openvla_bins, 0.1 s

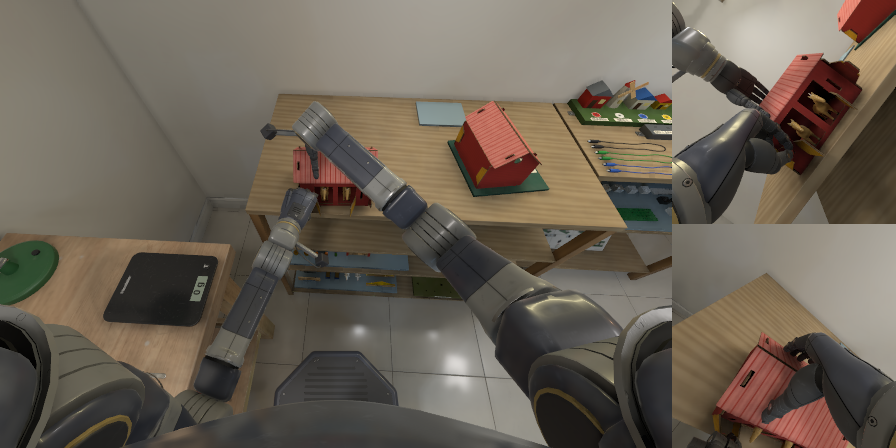R -53 -182 743, 0 49 87, 1 -87 49, 96, tips 15 -10 124, 21 102 125, 4 103 125, -13 99 121, -28 96 106. L -76 -62 750, 0 -21 98, -39 90 19, 0, tips 15 -42 124, 21 -53 124, 6 -35 72, -10 -40 66, -22 -39 60. Base. Head 0 58. Camera 1510, 0 -53 -85

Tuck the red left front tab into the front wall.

128 128 128 128 128 128 217 128 128 128 128 128 128 128 128 128 128 128 128 128 128 128 127 128 128 128 131 121 0 128 128 128 128 128 128 128 128 128 128 128 128 128 128 128 128 128 128 128 128
